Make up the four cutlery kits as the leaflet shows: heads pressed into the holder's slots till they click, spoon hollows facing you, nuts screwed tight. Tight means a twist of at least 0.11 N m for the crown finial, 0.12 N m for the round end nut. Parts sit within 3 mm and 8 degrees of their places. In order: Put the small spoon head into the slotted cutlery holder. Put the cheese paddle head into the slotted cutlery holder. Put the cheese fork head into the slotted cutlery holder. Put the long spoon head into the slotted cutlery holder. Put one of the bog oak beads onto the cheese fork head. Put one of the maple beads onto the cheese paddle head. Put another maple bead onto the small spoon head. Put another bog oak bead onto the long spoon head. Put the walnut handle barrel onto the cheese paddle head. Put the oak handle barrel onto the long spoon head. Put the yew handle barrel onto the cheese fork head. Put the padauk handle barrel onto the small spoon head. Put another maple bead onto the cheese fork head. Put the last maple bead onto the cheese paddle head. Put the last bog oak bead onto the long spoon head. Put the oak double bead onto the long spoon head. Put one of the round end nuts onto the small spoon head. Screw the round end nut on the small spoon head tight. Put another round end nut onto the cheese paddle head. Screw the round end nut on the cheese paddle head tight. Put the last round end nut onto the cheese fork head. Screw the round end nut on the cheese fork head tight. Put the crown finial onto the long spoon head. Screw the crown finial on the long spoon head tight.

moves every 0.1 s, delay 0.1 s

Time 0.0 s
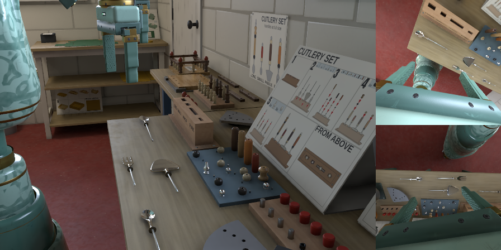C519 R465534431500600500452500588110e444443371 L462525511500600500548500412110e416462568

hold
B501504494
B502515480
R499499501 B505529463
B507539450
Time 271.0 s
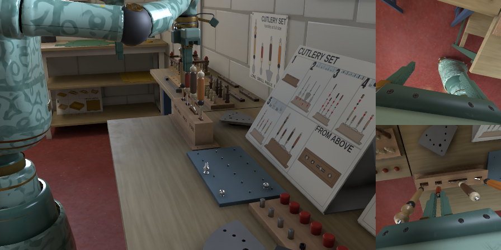C519 R497552538501600500524500403011e465512474 L434551606500600500523500403110e373486645

R500501500501543501500
R500501500500530500500
R500501500500520500500
R500500500500494500500
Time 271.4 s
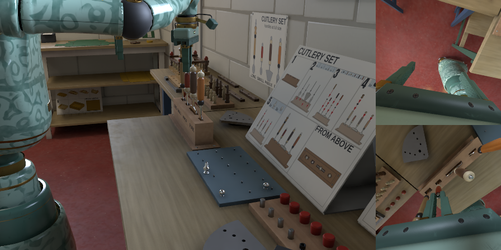C519 R497552538501600500468500405011e466509473 L434551606500600500523500403110e373486645

hold
hold
hold
hold
R500500500500497500511
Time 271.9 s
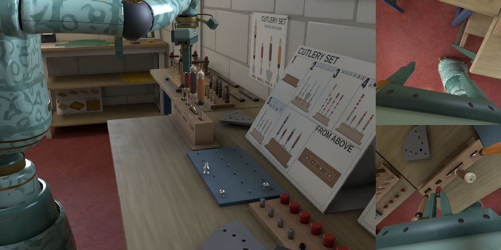C519 R497552538501600500476500403011e466509473 L434551606500600500523500403110e373486645

R500500500500491500500
R500499500500475500500
R500499500500458500500
R500499500500451499500
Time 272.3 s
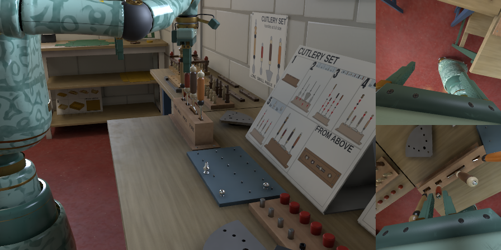C519 R497552538500600500495500400022e466510473 L434551606500600500523500403110e373486645

R499499500500450499500
R500499499500451500500
R500500499500451500500
R500499500500450500500
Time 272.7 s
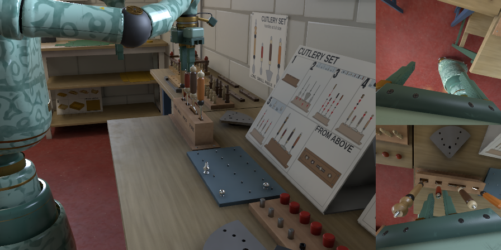C519 R497552538501600500565500424022e465514474 L434551606500600500523500403110e373486645

R499499500500450500500
R500499500500450499500
R500500500500454499500
R499499500499472500500
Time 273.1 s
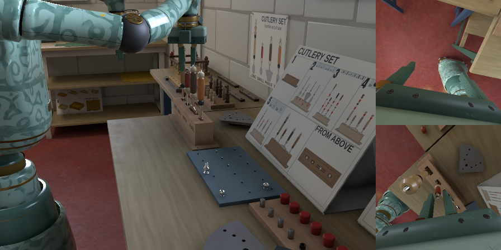C519 R497552538501600501600500490022e464518476 L434551606500600500523500403110e373486645

R499499500499490500500
hold
hold
R500500499500504500478
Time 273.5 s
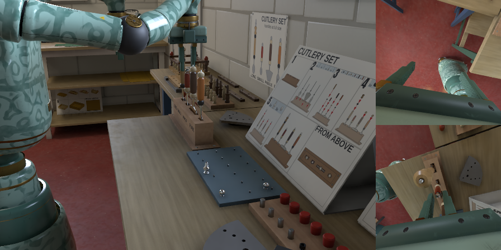C519 R497552538501600500599499516022e463519477 L434551606500600500523500403110e373486645

R500500499500518500500
R499500500501534500500
R501500500501541500500
R501501500500542500500
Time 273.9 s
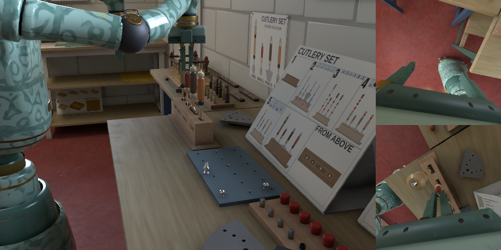C519 R497552538501600500599499490010e464517476 L433551606500600500523500403110e373486645

R500501499500542500500
R500501499500543500500
R500502499500543500500
R500502499500542500500
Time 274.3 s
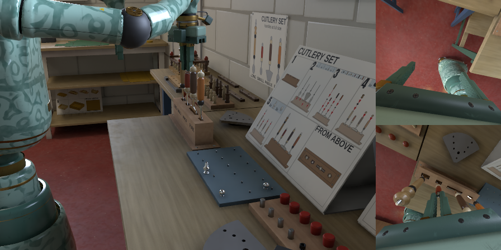C519 R497551538501600501574500432009e465514474 L433551606500600500523500403110e373486645

R501502499500542500500
R501504500500542501500
R501500500500489500500
hold
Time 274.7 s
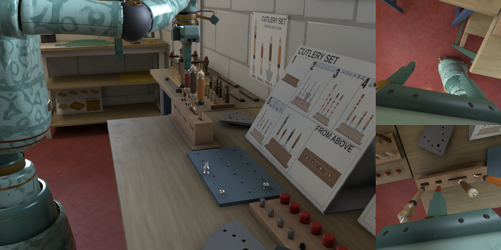C519 R497550538501600501519500402000e466509473 L433551606500600500523500403110e373486645

hold
hold
hold
R499500500500501500523
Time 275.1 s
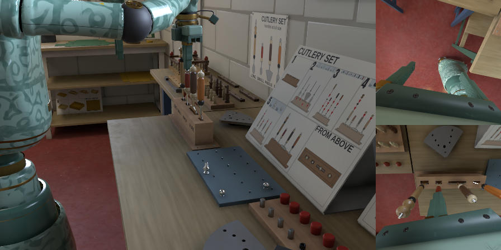C519 R497550538501600501544500410000e466511473 L434551606500600500523500403110e373486645

hold
R499500500500500500500
hold
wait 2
R500500499500499500500
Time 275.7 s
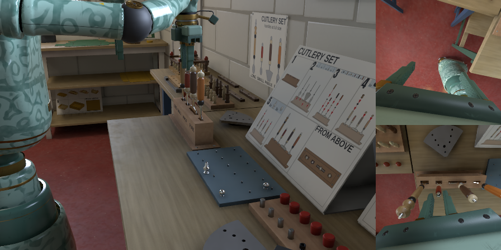C519 R497551538501600501543500410023e466511473 L434551606500600500523500403110e373486645

R500502499500495500500
R499503499500491500500
R499503500500487500500
R499503500500483500500
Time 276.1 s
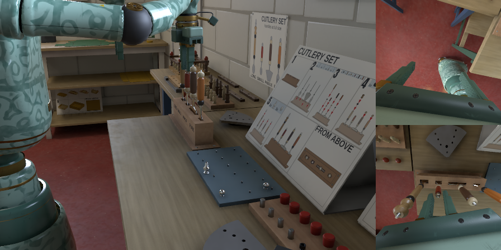C519 R497552538501600501552500415023e466512473 L434551606500600500523500403110e373486645

R499504500500482500500
R499503500500479499500
R500500499499468499500
R500500499499458500500
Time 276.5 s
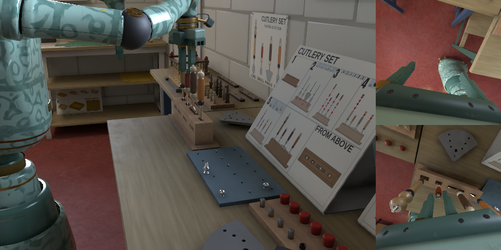C519 R497553538501600501577499436023e465515474 L434551606500600500523500403110e373486645

R499500500500455500500
R499500500500460499500
R500500500500475499500
R500499500500489500500
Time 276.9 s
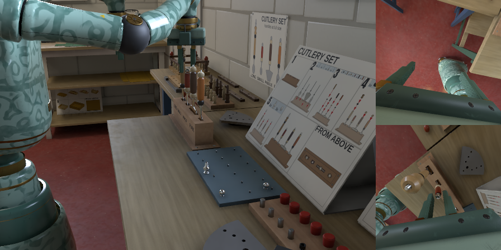C519 R497553538502600501600499492023e464518475 L434551606500600500523500403110e373486645

hold
hold
R500500500499500500500
hold
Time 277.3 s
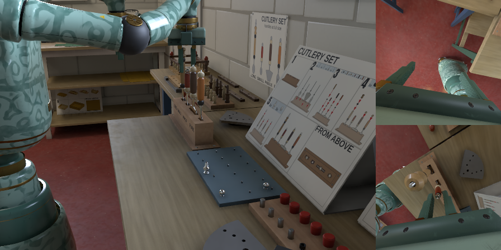C519 R497553538501600501600499497023e464518475 L434551606500600500523500403110e373486645

R499499500
hold
hold
R500500499501501500477
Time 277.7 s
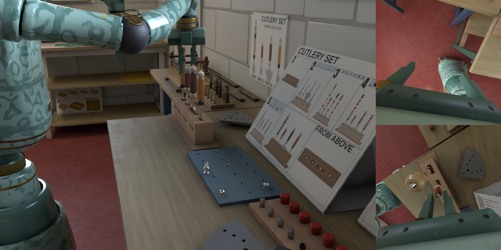C519 R497553538501600500600499498023e464518476 L434551606500600500523500403110e373486645

R500500499501512500500
R499499500500528500500
R500499500500538500500
R500500500501539500500
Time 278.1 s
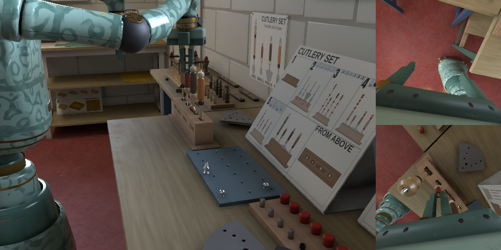C519 R497553538501600500595499470012e464517475 L434551606500600500523500403110e373486645

R499499500500498500500
hold
hold
hold
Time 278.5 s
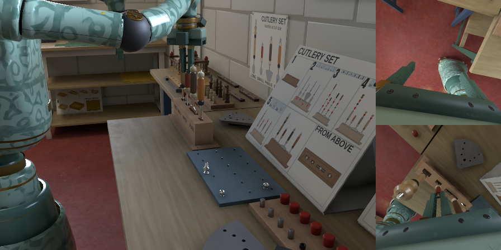C519 R497553538501600500593499464011e464516475 L434551606500600500523500403110e373486645

hold
R500499500500500500500
R500500500500511500500
R499500500501526500500
R499501499501534500500
R499501499500536500500
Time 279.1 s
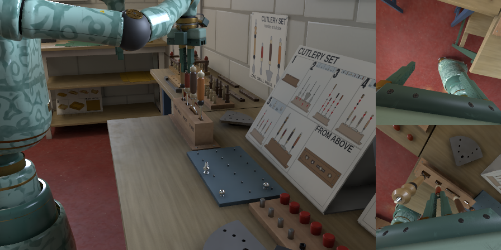C519 R497553538501600501585499447011e465515474 L434551606500600500523500403110e373486645

R500501499500536501500
R500501499501536501500
R500501499500537500500
R499501499500537500500
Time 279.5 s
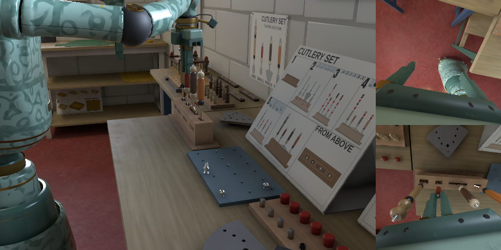C519 R497553538501600501545500411011e466512473 L434551606500600500523500403110e373486645

R499501499500536500500
R499501499500535500500
R500501499500525500500
R500500499500511500500
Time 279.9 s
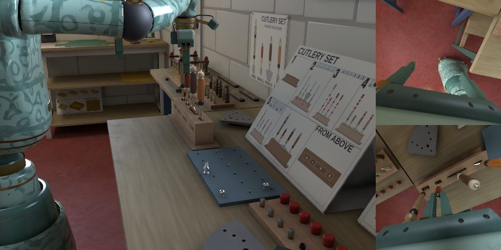C519 R496553538501600501492501400011e466509471 L434551606500600500523500403110e373486645

hold
hold
hold
R499501499
hold
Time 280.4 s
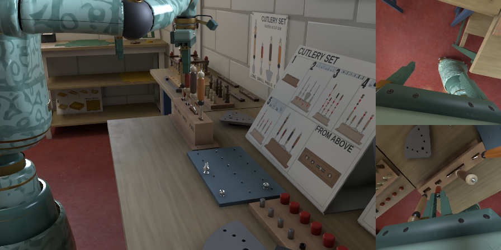C519 R496553538502600501483501402011e467509471 L434551606500600500523500403110e373486645

hold
R499501499
hold
hold
hold
R500499500500500500500
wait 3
R499499499500500500516
hold
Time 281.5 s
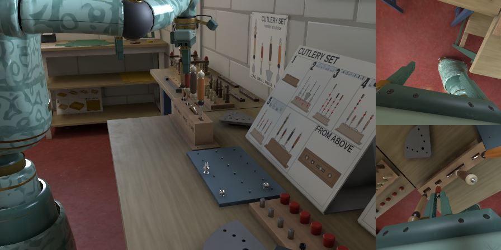C519 R496553538502600501482501402011e467509471 L434551606500600500523500403110e373486645

hold
R500500500
hold
hold
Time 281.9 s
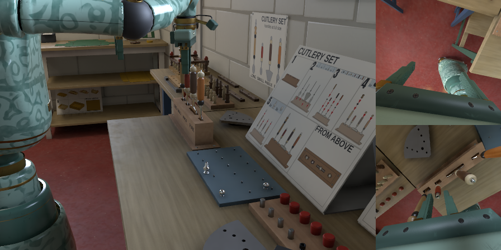C519 R496553538502600501482501402027e467509471 L434551606500600500523500403110e373486645

R499498500
R498494499
R497492498
R497491496
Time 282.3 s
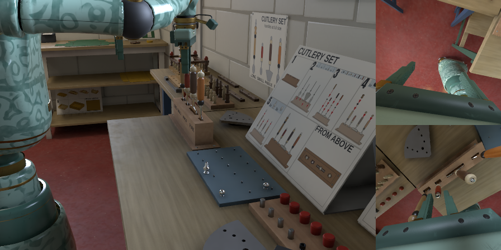C519 R496552538501600501482501402027e467508471 L434551606500600500523500403110e373486645

R496491494
R494491491
R491491486499499500500
R487489478
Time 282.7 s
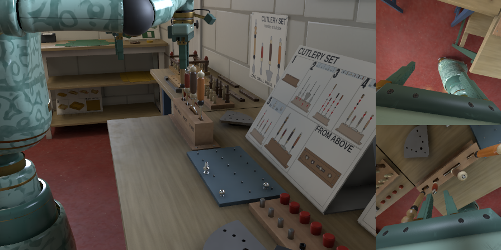C519 R494549535502600501482501402027e468506467 L434551606500600500523500403110e373486645

R486489468500498501500
R491496457500497501500
R497504450499497501500
R502510449499497501500
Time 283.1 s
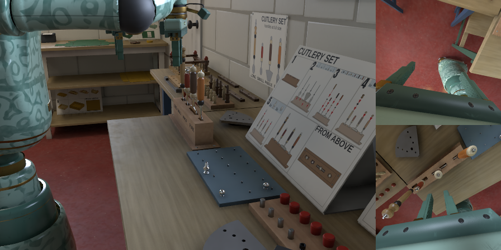C519 R490545519502600501486501401027e469505446 L434551606500600500523500403110e373486645

R505513450500497501500
R507514450500497501500
R507514450499497501500
R507514451499497500500
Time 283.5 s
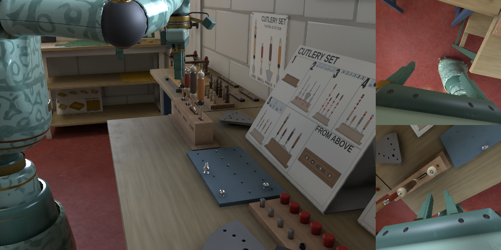C519 R492550499501600501490501401027e466509431 L434551606500600500523500403110e373486645

R508516451499497500500
R510517452499497500500e482516469
R511518453500497500500
R512519453500497500500
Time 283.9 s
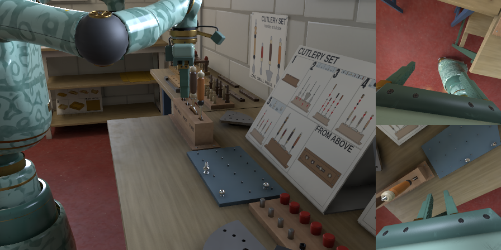C519 R497558478501600500495500400027e459515416 L434551606500600500523500403110e373486645

R513519454499497500500
R514520455499497500500
R515521456
R515520456500498500500
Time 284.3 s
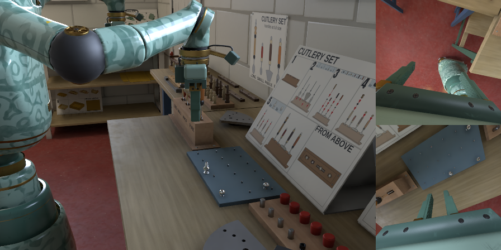C519 R503567457501600500500500400027e451520406 L434551606500600500523500403110e373486645

R514520455500497499500
R514521456500497499500
R514521457499497499500
R513519461
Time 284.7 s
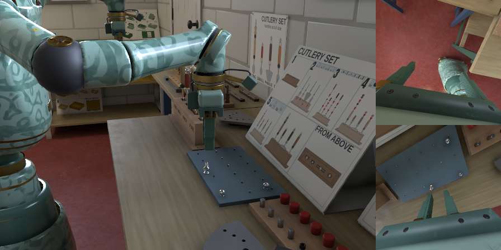C519 R510576438500600500503500400027e446523401 L434551606500600500523500403110e373486645

R512517467500498500500
R509515475
R506513484500499499500
R503512493
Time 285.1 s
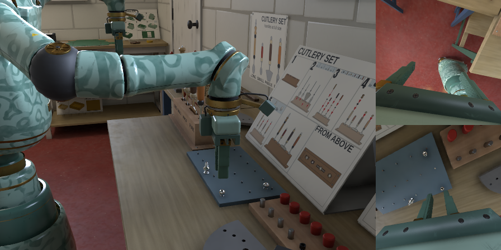C519 R515584423500600500507500400027e445526401 L434551606500600500523500403110e373486645

R501509499
hold
hold
hold
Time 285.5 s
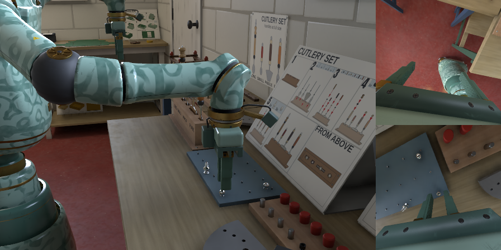C519 R516588421500600500507500400027e445527402 L434551606500600500523500403110e373486645

hold
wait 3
R498501500
R497503500
R497504500500501500500
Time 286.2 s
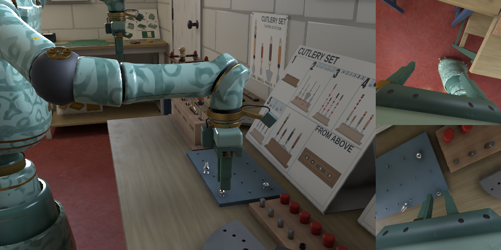C519 R515589421501600500507500400027e445527402 L434551606500600500523500403110e373486645

R498504500
R499504500
R499505500
R500505500
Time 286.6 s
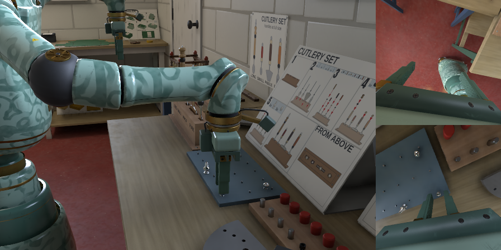C519 R515591421501600500506500400027e445528402 L434551606500600500523500403110e373486645

R500505499
R500505500
R499505500
R499504500
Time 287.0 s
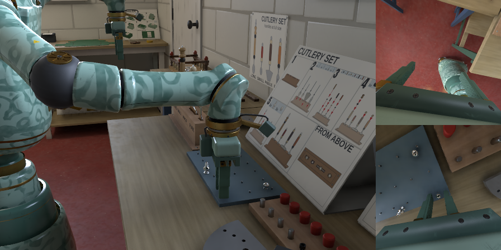C519 R515593421501600500506500400027e445529402 L434551606500600500523500403110e373486645

R500502500
R500501500
R500501500
R500502500
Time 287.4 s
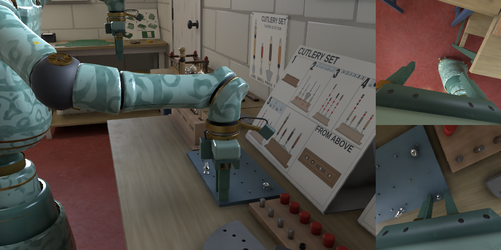C519 R515595421501600500506500400027e445530403 L434551606500600500523500403110e373486645

R500499500
hold
hold
hold
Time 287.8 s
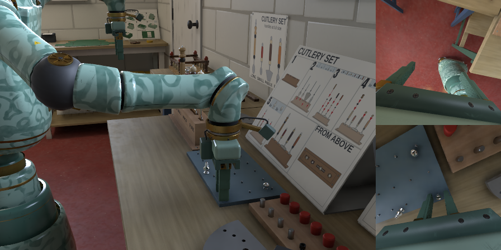C519 R515595421501600500506500400027e445530403 L434551606500600500523500403110e373486645

hold
hold
R499500500500500500473
hold
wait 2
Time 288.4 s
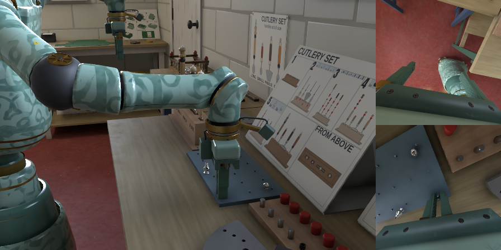C519 R515595421501600500506500400011e445530403 L434551606500600500523500403110e373486645

R500499500
R500493500
R499486501
R497480506
R495476513501499499500
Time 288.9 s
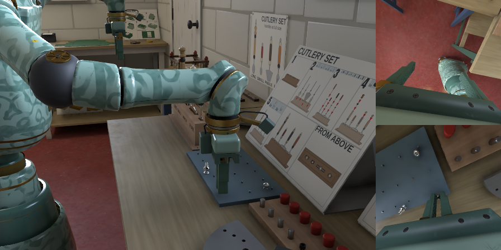C519 R515591421501600500506500400011e444528402 L434551606500600500523500403110e373486645

R491475524501498497500
R488476535501498495500
R486477541501498495500
R485478543501498495500
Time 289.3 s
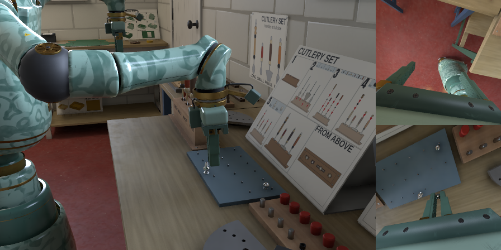C519 R511580433507600501509500400011e443525398 L434551606500600500523500403110e373486645

R486479544501498495500
R487480545501497495500
R489479546501497495500
R490479547501497495500
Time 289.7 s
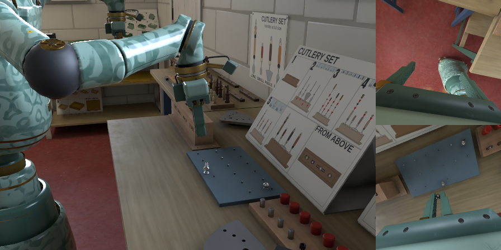C519 R504570453516599502512500401011e444524399 L434551606500600500523500403110e373486645

R492479546502498495500
R493479546502498494500
R493478546501497494500
R493478545501497494500
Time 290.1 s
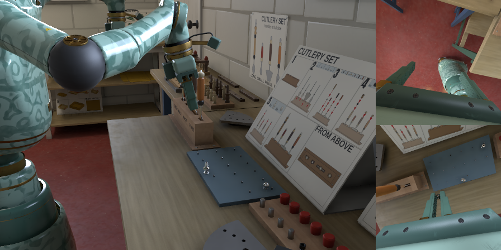C519 R500560476525597505517501401011e453522410 L434551606500600500523500403110e373486645

R495478546501498494500
R496479546501498494500
R497479547501497495500
R498478546501497495500
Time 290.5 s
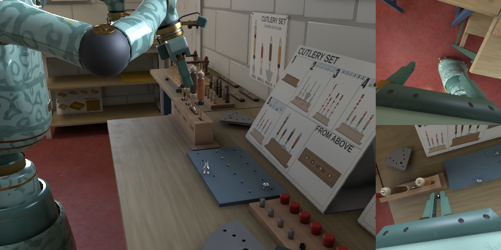C519 R498551494533594507520501402011e460520420 L434551606500600500523500403110e373486645

R500479543501498494500
R500482538502498495500
R500486530501498496500
R500489523501499497500
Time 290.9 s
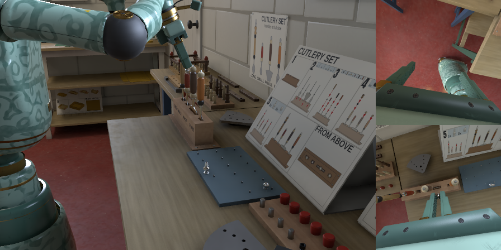C519 R498543512539592510523501403011e466515436 L434551606500600500523500403110e374486645

R499492516501499498500
R499494511501499498500
R500497505
R500499501
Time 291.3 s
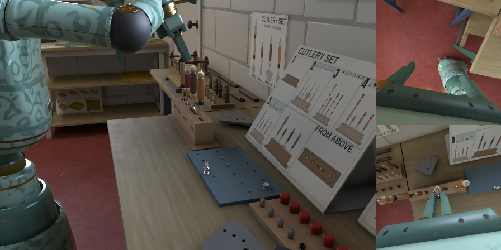C519 R498540519542590511524501403011e468512443 L434551606500600500523500403110e373486645

hold
R499499500
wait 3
R501500500
R502501500
R503502500
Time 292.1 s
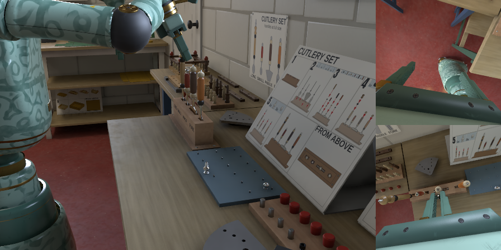C519 R498540519542590511525501403011e468512443 L434551606500600500523500403110e373486645

R503502501500501500500
R503502501e500505504
R503502500
R504502500
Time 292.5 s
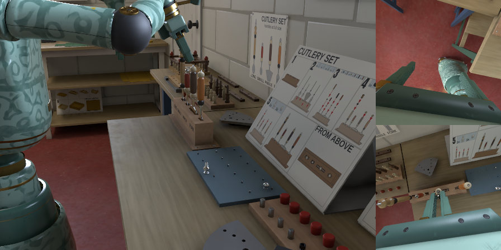C519 R499541519541590511524501403011e468514444 L434551606500600500523500403110e373486645

R503502500
R502502500
hold
R500501500
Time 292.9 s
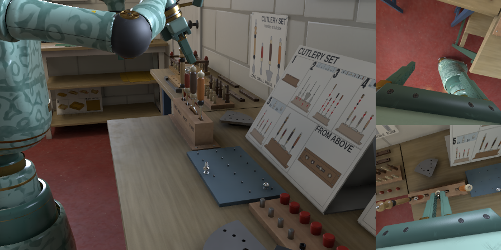C519 R501542520542590511524501403011e468515445 L434551606500600500523500403110e373486645

R499501500
R499501500
R499502500
R500502500
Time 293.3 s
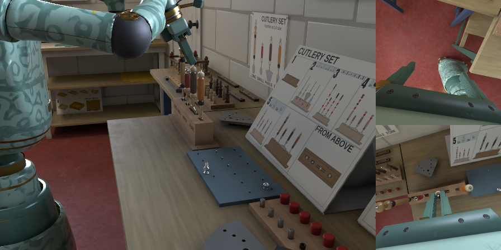C519 R501543520542590511524501403011e468515445 L434551606500600500523500403110e373486645

R500501500
R500501500
R499501500
R499501500
